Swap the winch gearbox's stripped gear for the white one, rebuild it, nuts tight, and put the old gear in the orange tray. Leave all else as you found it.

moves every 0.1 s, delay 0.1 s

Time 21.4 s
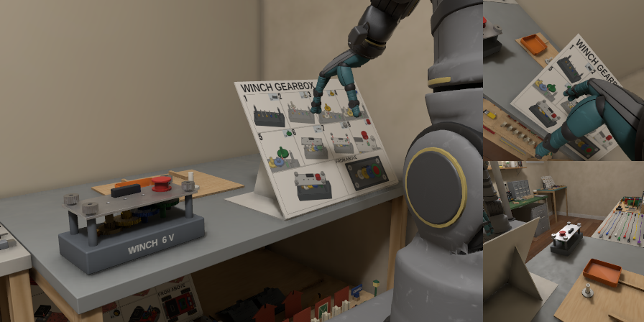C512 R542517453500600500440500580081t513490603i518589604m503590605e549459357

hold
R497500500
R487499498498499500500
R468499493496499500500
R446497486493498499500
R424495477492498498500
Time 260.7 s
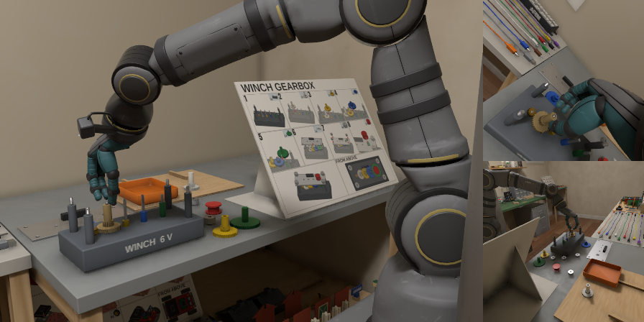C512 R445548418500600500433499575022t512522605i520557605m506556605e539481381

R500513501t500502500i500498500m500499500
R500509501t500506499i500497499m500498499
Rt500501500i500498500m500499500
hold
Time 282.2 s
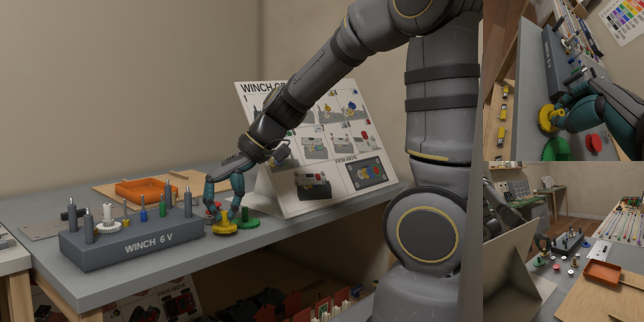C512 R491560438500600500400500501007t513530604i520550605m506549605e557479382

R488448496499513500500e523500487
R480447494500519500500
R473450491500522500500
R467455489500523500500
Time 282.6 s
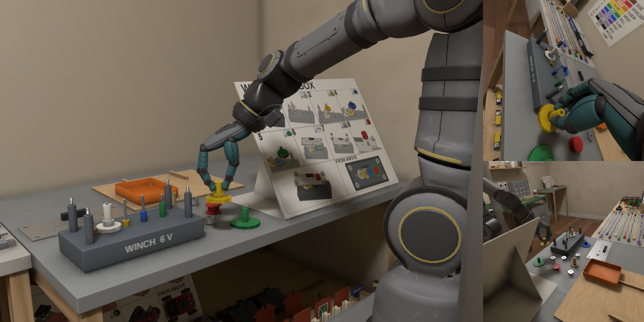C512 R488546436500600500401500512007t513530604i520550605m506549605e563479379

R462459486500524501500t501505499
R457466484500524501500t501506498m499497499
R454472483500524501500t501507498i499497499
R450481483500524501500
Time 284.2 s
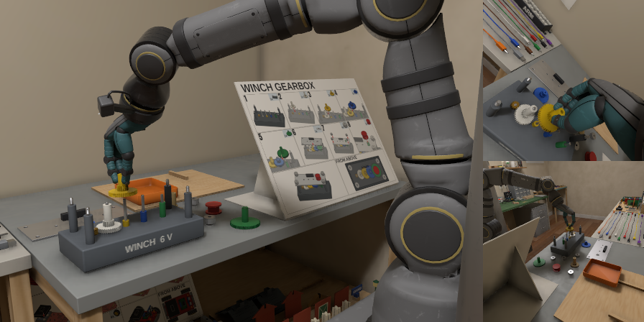C512 R451541422500600500434500575005t513531604i521550605m505548605e544480382

R501501501
R501503501
R501505501
R501507501
R501507501
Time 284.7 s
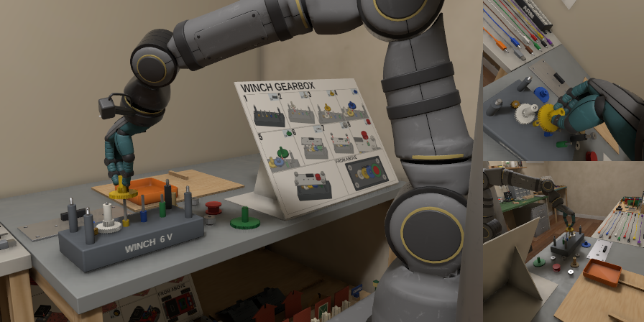C512 R451542422500600500434500575005t513531604i521550605m505548605e544480382

R501508501
R501507501
R500507501
R500507500
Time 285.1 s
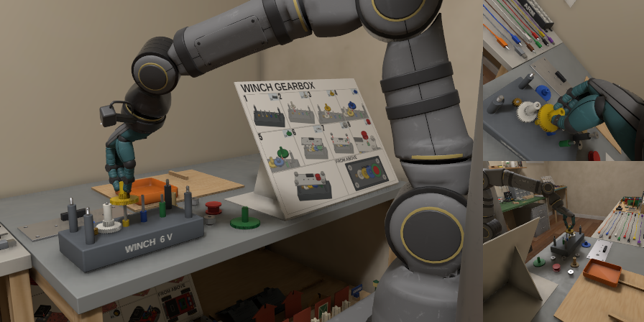C512 R451545422500600500434500575005t513531604i521550605m505548605e544480383

R500507500
R500508501
R500508501
R500508501
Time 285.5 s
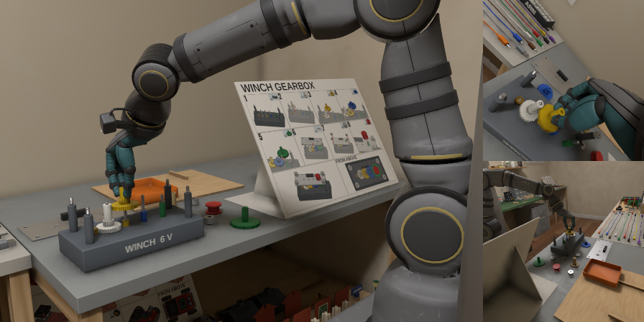C512 R451547422500600500434500575005t513531604i520549605m505548605e543480383

R500507501t502505499i499496499m501499500
R500507501t502504499i499497499
R501507501
R501508501
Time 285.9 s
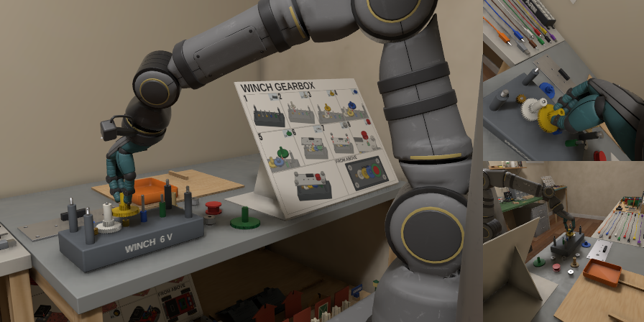C512 R451549422500600500434500575006t513530604i520549605m506548605e543480383

R500508501
R500507501
hold
hold
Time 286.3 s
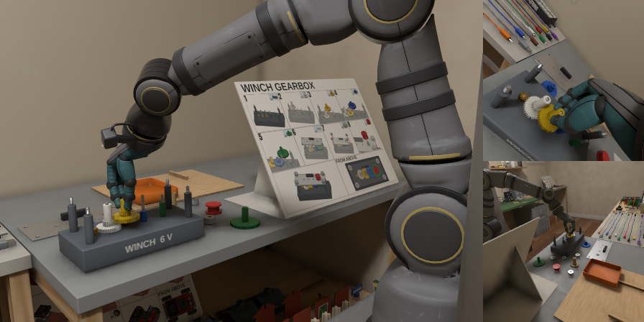C512 R451552422500600500434500575006t514530604i520549605m506548605e542480383

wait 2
Rt500502500i499499500m500499500
Rt500501500i500499500m500499500
Rt500499500i500501500m500501500
Rt500499500i500502500m500502500
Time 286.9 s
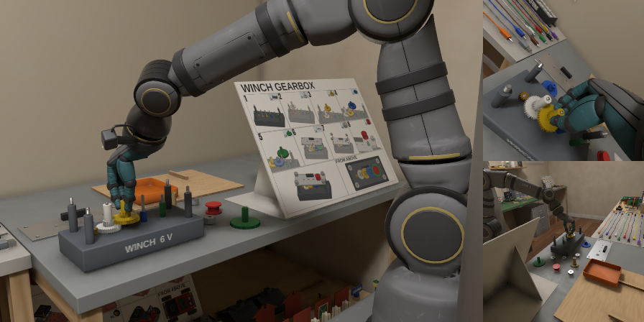C512 R451552422500600500434500575008t513529605i520550605m506548606e542480383

Rt500498500i500503500m500503500
Rt500497500i500503500m500504500
Rt500494500i500505500m500507500
hold
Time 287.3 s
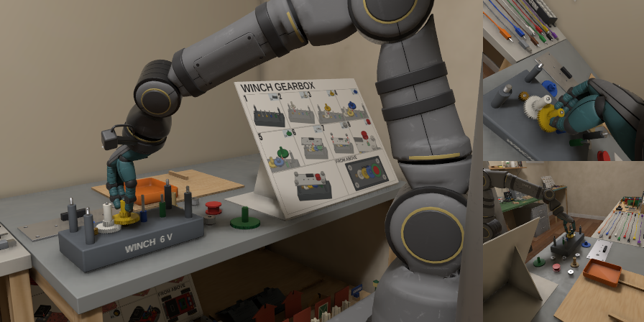C512 R451552422500600500434500575015t513526605i520554605m506553605e542480383

hold
hold
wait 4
R500495501500499500500
R500489501500496500500
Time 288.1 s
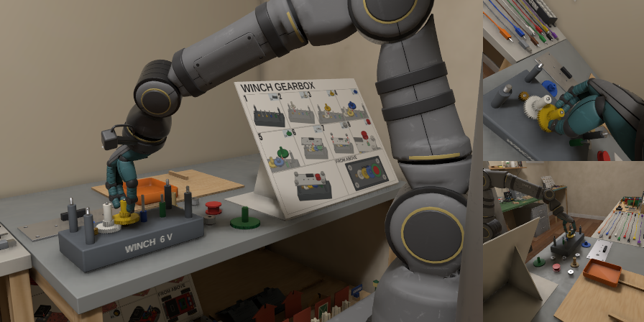C512 R451552422500600500434500575022t513522605i520557605m506557606e542480383

R498480502500486500500
R496474503499476500500
R491474507500467500500
R485478511500463501500
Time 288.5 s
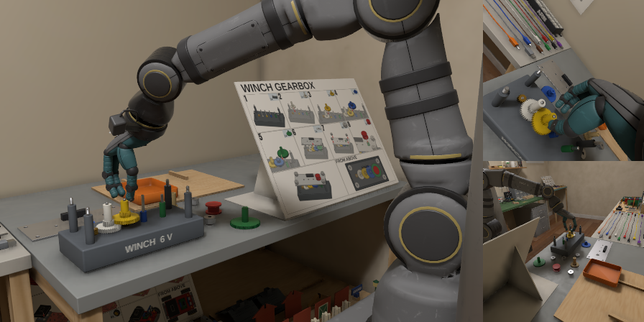C512 R451546423501600500423501563022t513522605i520557605m506557606e544480383

R480491516500459501500
R476503518500456501500t499500500
R475514519500454501500
R476520518500453501500
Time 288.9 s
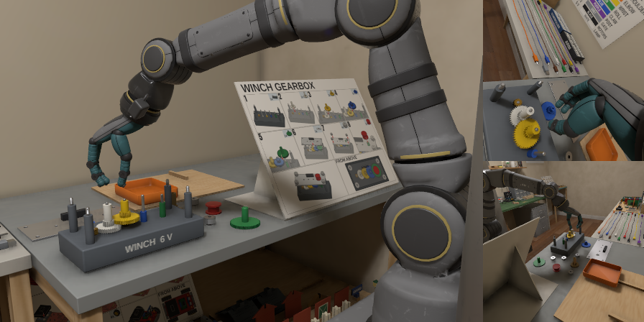C512 R444544427501600500403501524022t513522605i520557605m506557606e541482389

R478525517500452501500
R479527516500452501500
R480528516499455501500
R482528515499460501500
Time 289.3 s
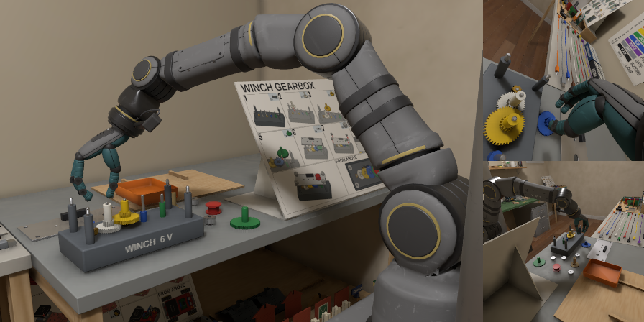C512 R436552432501600500406501466022t512522605i520557605m506557606e528494408

R486524512500471501500
R490519508500483501500
R495511505
R498505502
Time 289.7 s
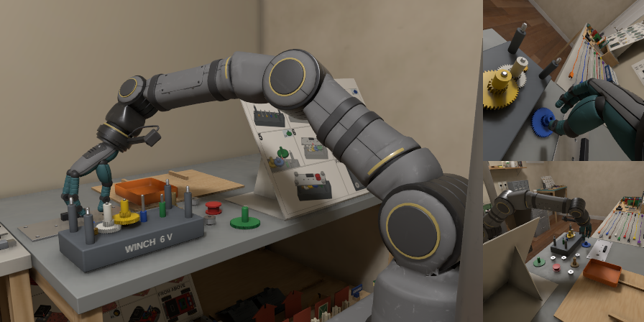C512 R432559435500600500417500444022t512522605i520557605m506557606e521505415

hold
hold
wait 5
R500501501
R500505501
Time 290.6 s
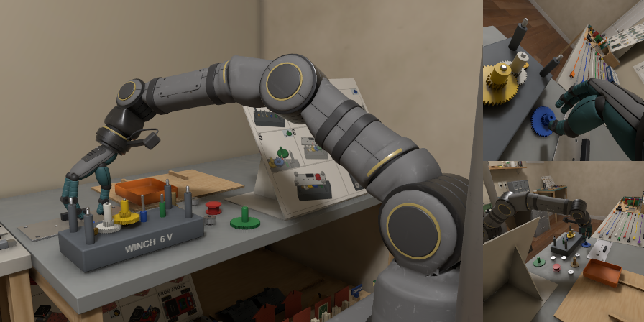C512 R432559436500600500418500443022t512522605i520557605m506557606e520506415

R500509501
R501512500t500504500i500497500m500497500
R501511500t501504499i500499500m500498499
R501509500t501508498i499497499m499496498
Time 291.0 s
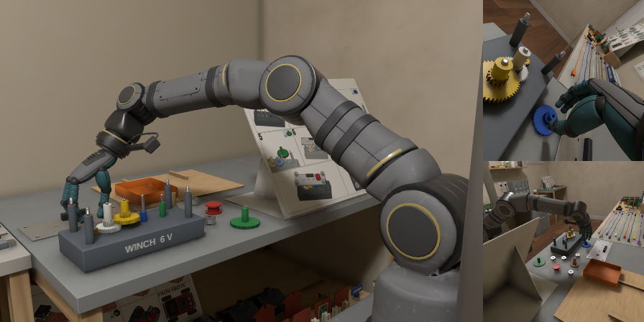C512 R432562436500600500418500443019t512524605i520555605m506555606e519507416

R500506500t500501500i500499500m500499500
Rt500503500i500498500m500498500
R501501500t500504499i500498500m500498500
Rt500500501i500499500m500499500
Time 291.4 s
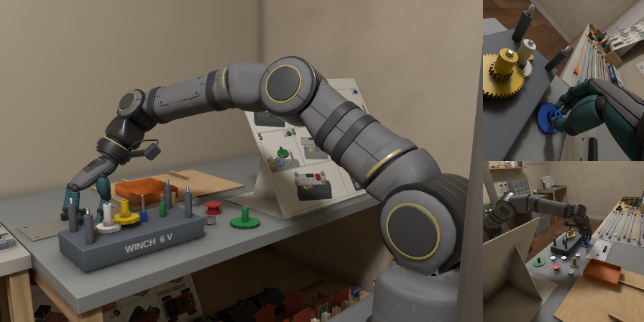C512 R431564436500600500418500443012t513528604i520553605m506553605e519507416

Rt500502501i500496501m500496501
hold
Ri500495500m500496500
Rt500505499i500498499m500499499
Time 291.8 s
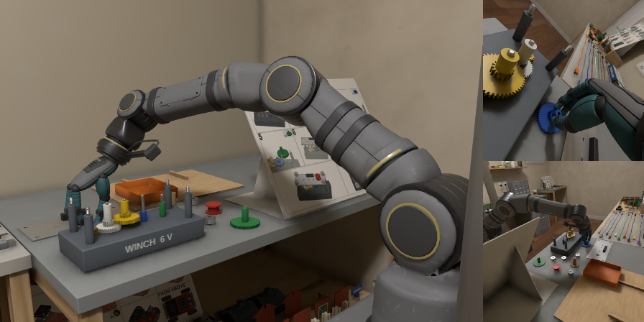C512 R432564436500600500418500443008t513529605i520551606m505550606e520507416

Rt500508497i499498498m500499498
hold
Rt501508498i499495499m500496499
hold
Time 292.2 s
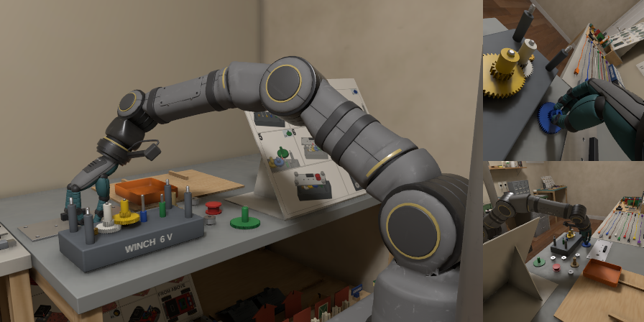C512 R432564436500600500418500443006t513532604i520551605m506550605e520507416

hold
Rt500507498
hold
Ri499496499
R500497501t500506498i500497499m500498499
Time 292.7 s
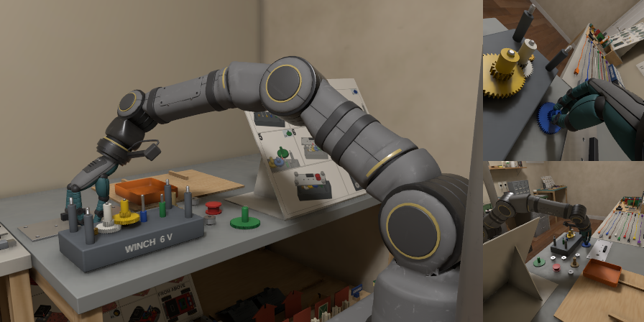C512 R432564436500600500418500443005t513531605i520549606m506549605e520507416

R500491500500502500500t500505498
R501485500500506500500t500504499
R503478500500514500500t500505498
R504476499500520500500t500508498m499496499
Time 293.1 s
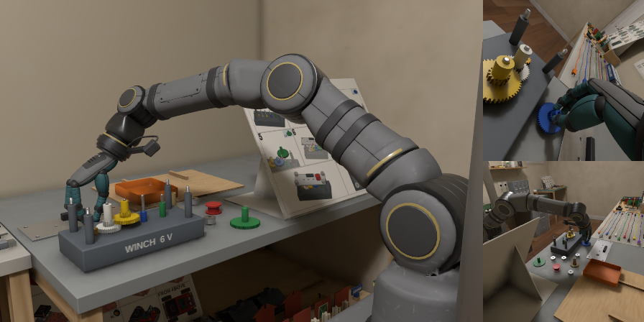C512 R432561436500600500415500447006t513531605i521549606m506549605e521505415

R505475499500523500500i499496499
R506477498500525500500
R507478498500525500500
R509479498500525500500t500506498i499497499m500497499
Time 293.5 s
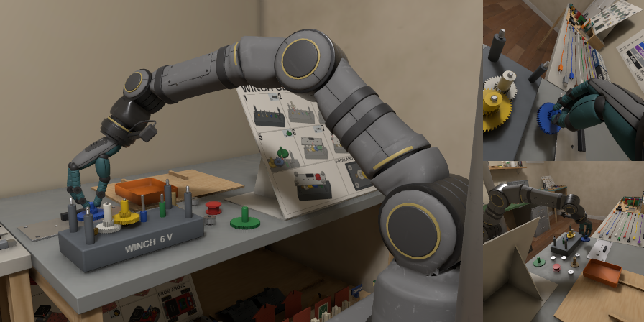C512 R433553435500600500404500472005t513532605i521549606m505549606e526496409

R511480498500525500500t500504499m500498499
R512481497500525500500i499498499
R513482496500525500500t500503499
R514483496500526500500m500499499
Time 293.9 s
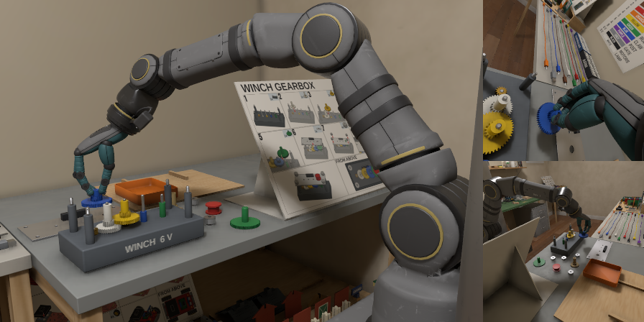C512 R436548434500600500400500496006t513531605i520549606m505549606e530490403

R516484496500526500500i500499499
R517485495500526500500m500498499
R518487495500525500500t501507498i499497499m500496499
R518489495500525500500t501508497i499496499
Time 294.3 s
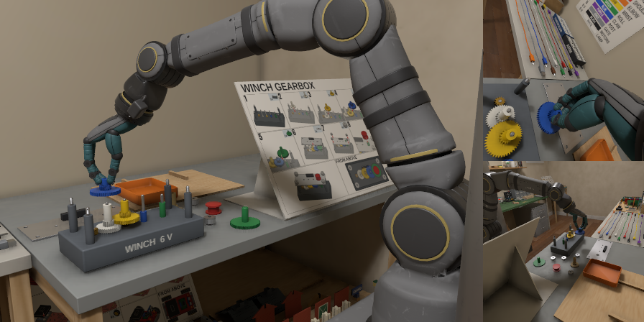C512 R441543433500600500403500524006t513531605i520550605m505549605e535485394

R519491494500525500500m500496498
R520492494500525500500
R520494494500525500500t500507498i499495499
R521496494500526500500
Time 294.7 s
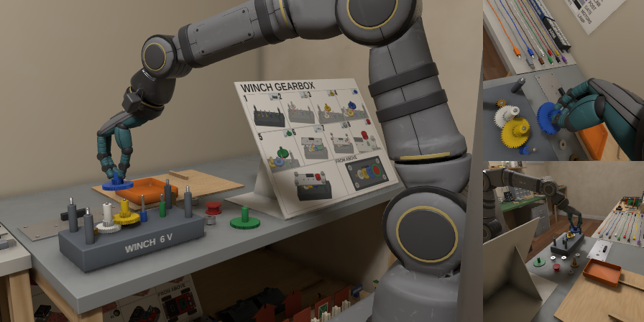C512 R447541431500600500413500550005t513532604i520550605m505549605e540481387

R523498493500526500500
R523500493500522500500
R521503494500516500500
R515504496
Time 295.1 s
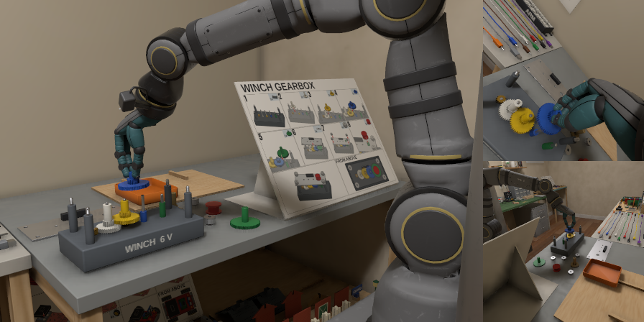C512 R454540429500600500429500571005t513532605i520549606m505549605e546480383

hold
R504502500
R501501500500501499500
hold
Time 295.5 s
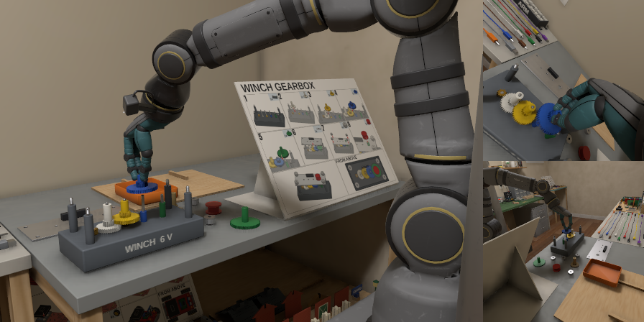C512 R457541428500600500433500575005t513532605i520549606m505549605e548479381

hold
R500499501500500500500
R500500501
R500502500
R500504500
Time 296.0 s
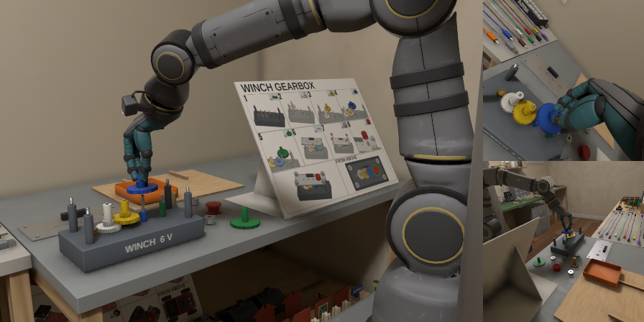C512 R457541428500600500434500575005t513532605i520549606m505549605e548479381

R500506499
R500506500
R500507500
R500506501
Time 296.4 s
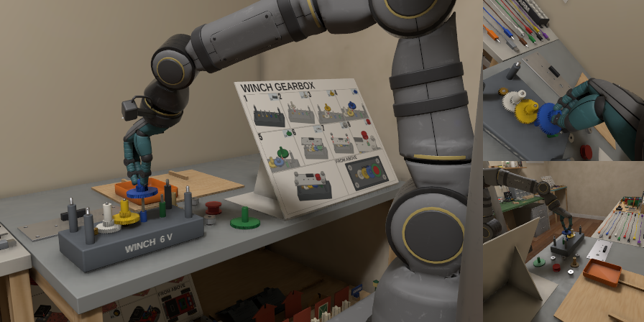C512 R457543427500600500434500575005t513532605i520549606m505549605e548479381

R501507501
R501507501
R501507501
R500507501
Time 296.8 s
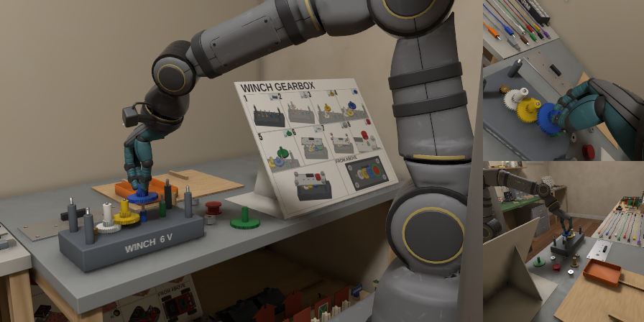C512 R457545428500600500434500575005t513532605i520549606m505549605e548479382

R500507501t499508497m500497499
R500507501
R500507501
R500507501
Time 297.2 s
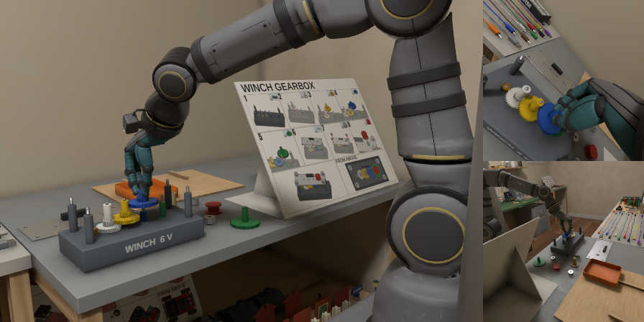C512 R457548428500600500434500575005t512531604i520549606m505549605e547479382

R500507501
R500506501
R500505501
hold
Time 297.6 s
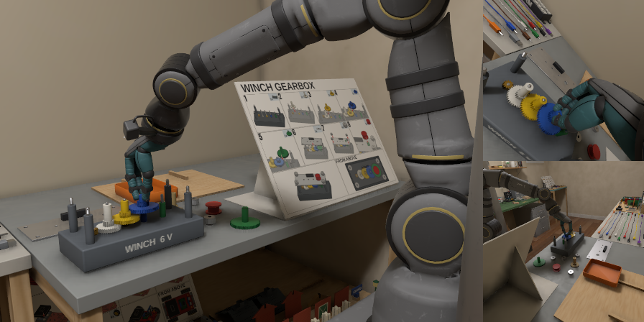C512 R457550427500600500434500575005t512531604i520548606m505549605e546479382

hold
hold
hold
Rt500504499i500499499m500499499
Rt501500500i500499500m500499500
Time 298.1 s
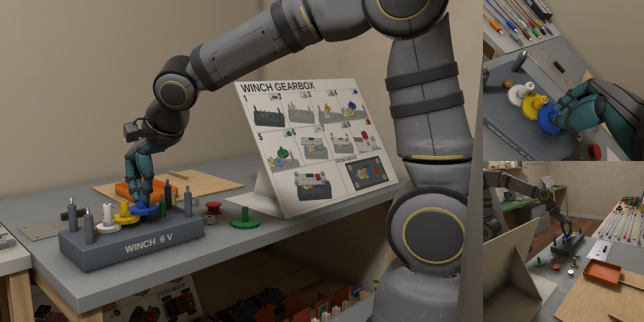C512 R457550428500600500434500575005t512531604i520548605m505549605e546480382

Rt500499500i500501500m500501500
Rt500499500i500502500m500502500
Rt500498500i500503500m500503500
Rt500498500i500503500m500503500
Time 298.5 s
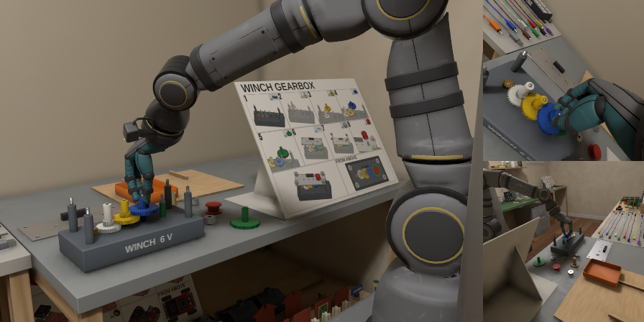C512 R457550428500600500434500575009t512529605i520550606m505550605e546480382

Rt500493500i500507500m500506500
Ri500505500
hold
hold
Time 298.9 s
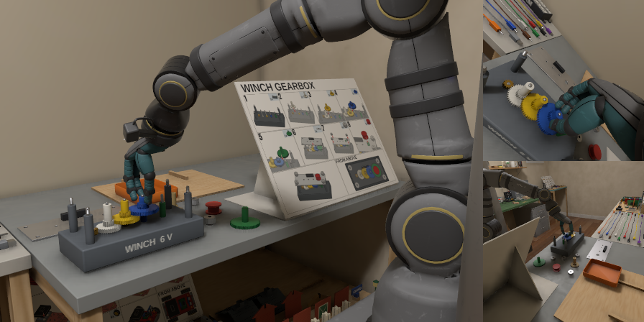C512 R457550428500600500434500575021t512523605i520556606m505556605e546480382

hold
Rt501500500
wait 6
R501495501
R502490501500499500500
R506480503500497500500
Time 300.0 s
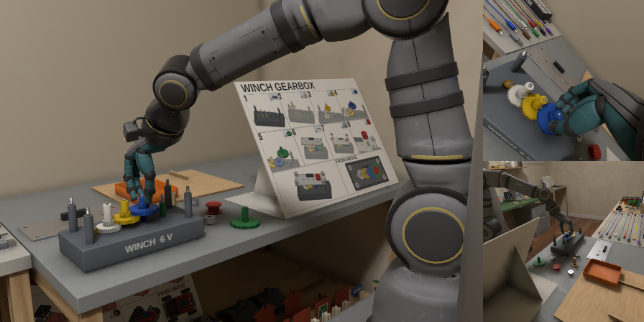C512 R457550428500600500434500575022t513522605i520556606m505557605e546479382

R511473506500495500500
R522474512500492500500
R533480517500489500500
R544494523499487500500
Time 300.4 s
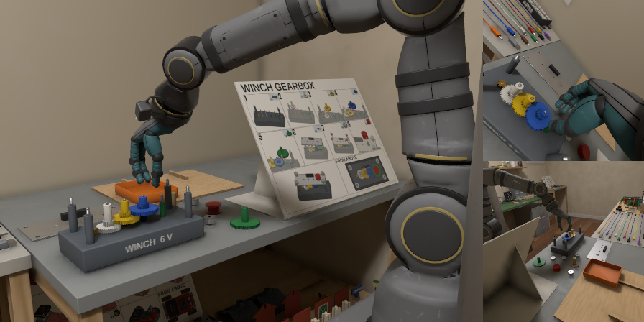C512 R463542430500600500428500569022t513522605i520556606m505557605e552479380

R552505526499484500500
R555516528500483500500
R556523528500482500500
R555529528500482500500
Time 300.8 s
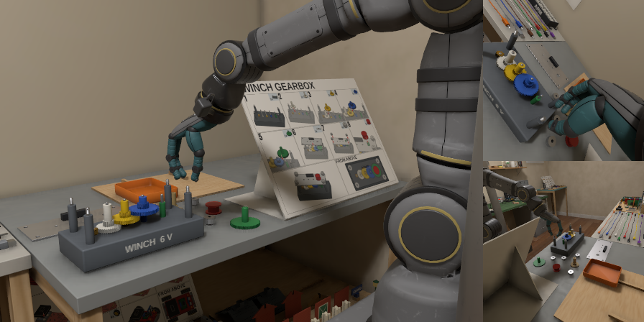C512 R479545439500600500417500556022t513522605i520556606m505557605e561478378

R552532527500482500500
R547531524500485500500
R540528521501488500500
R530522516501492500500
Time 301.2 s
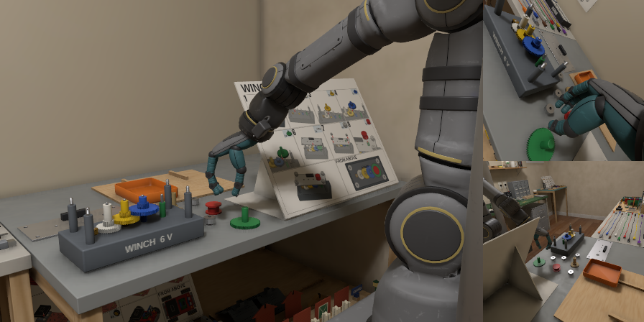C512 R493554446500600499409500542022t513522605i520556606m505557605e562478379

R521516511
hold
hold
hold
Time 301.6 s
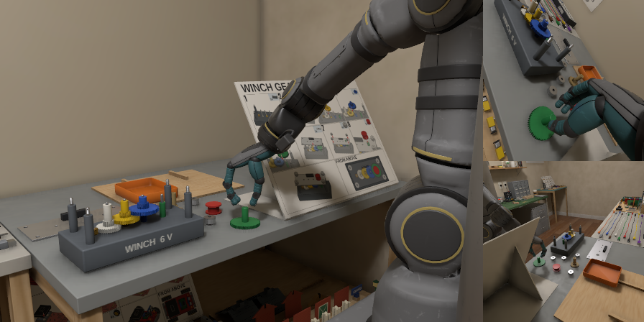C512 R500559449499600500407499537022t513522605i520556606m505557605e561479381

hold
R500500501
hold
R500502501
R501506501
R501510501
R500514501
